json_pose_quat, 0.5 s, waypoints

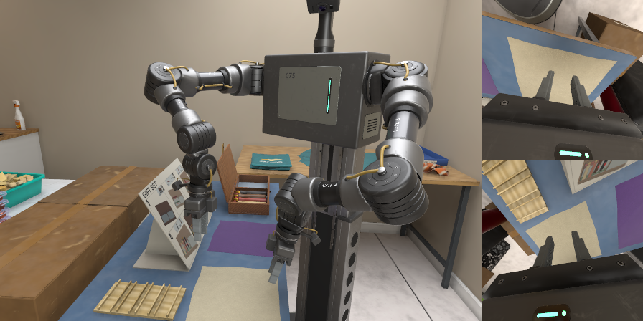R 471 -116 170, 2 2 -100, -89 -45 -3, 35. L 367 75 75, 16 -19 -97, 78 63 0, 34. Base. Camera 984 528 622, -70 -66 -27, -69 72 1
{"right": {"position": [0.471, -0.116, 0.170], "rotation": [0.013, -0.852, 0.523, -0.006], "gripper": 0.035}, "left": {"position": [0.367, 0.075, 0.075], "rotation": [0.114, 0.429, 0.894, -0.053], "gripper": 0.034}, "base": [0.000, 0.000, 0.000]}

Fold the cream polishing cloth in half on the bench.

{"right": {"position": [0.504, -0.096, 0.069], "rotation": [0.000, -0.902, 0.432, 0.000]}, "left": {"position": [0.366, 0.076, 0.072]}}
